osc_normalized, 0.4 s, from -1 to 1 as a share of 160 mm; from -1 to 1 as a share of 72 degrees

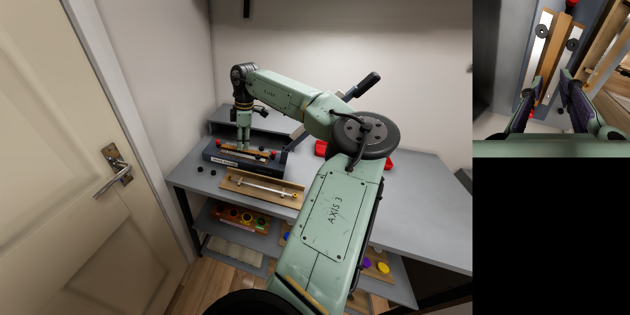R 788 114 116, 0 1 -100, -97 -23 0, 31. Base. Head 13 40. Camera 239 18 507, 75 17 -64, 22 -98 0

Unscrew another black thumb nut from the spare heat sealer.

[0.170, -0.373, 0.019, 0.000, 0.000, -0.544, 0.48, 0.000, 0.000, 0.000, 0.000, 0.000]
